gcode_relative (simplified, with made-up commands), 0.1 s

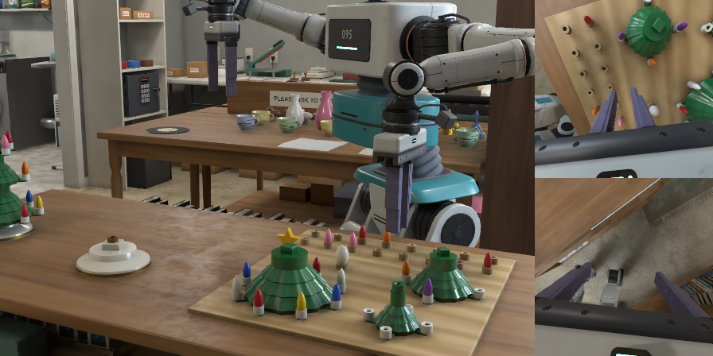R 404 -176 1032, 0 0 -100, 0 -100 0, 128. L 294 467 847, 1 1 -100, 83 56 1, 28. Base. Camera 955 1465 1203, -37 -90 -23, -92 38 0

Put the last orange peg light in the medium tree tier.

T2 G91 G1 X-8.9 Y-21.3 Z-4.6
